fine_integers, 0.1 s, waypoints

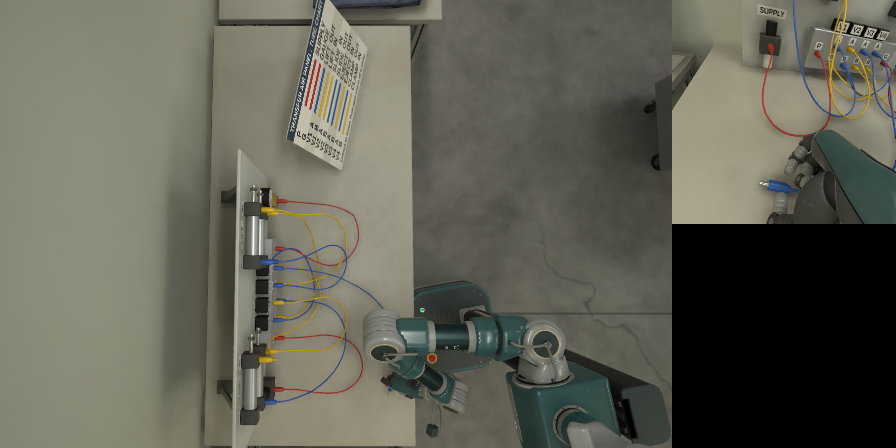R 369 -1 26, 25 33 -91, 78 -62 0, 12, tips 17 28 106, 17 66 108, 7 44 74, -10 40 66, -22 39 59. Camera 467 -437 1320, -1 -7 -100, -98 18 0
36880,-57,2567,-26103,-12616,-5620,1203,1721,2787,10628,1736,6610,10755,655,4372,7446,-994,4027,6609,-2166,3938,5924

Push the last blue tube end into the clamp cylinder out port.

36866,-58,2271,-26087,-12621,-5642,1228,1717,2804,10626,1741,6653,10764,653,4377,7461,-996,4031,6625,-2131,3890,5852
